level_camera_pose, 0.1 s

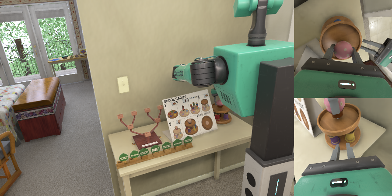R 618 776 1471, -79 56 25, 30 -1 95, 22. L 510 709 1501, 13 99 -3, 96 -13 -26, 55. Base. Camera 849, -3 38 92, 100 9 0
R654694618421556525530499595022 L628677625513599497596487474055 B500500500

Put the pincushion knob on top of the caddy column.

L628678625513599497596486474045
